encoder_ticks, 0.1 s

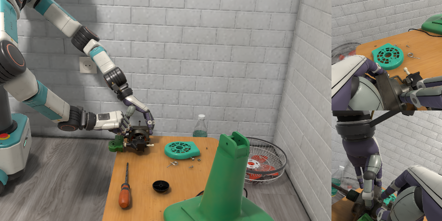R joints 42 72 -74 105 109 48 -26, 550 -327 344, 60 21 -77, 80 -13 59, 3, tips 15 32 122, 20 65 123, 6 35 81, -9 30 74, -17 31 65. L joints 78 -11 -89 59 23 -44 90, 596 -306 331, -14 -46 -88, -98 16 7, 73, tips 14 -8 123, 22 -97 121, 5 -95 124, -12 -95 120, -28 -91 104. Torso joints 7. Camera 435 -1469 951, 20 89 -41, 98 -20 4
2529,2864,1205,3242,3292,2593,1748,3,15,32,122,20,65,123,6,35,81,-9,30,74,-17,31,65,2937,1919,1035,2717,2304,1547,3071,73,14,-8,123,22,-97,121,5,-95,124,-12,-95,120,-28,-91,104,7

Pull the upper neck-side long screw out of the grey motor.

2541,2866,1209,3242,3323,2562,1735,3,15,32,122,17,64,123,6,36,86,-9,31,77,-17,33,71,2935,1920,1033,2715,2301,1546,3073,58,14,-54,108,20,-72,124,6,-77,123,-12,-87,120,-28,-91,104,7
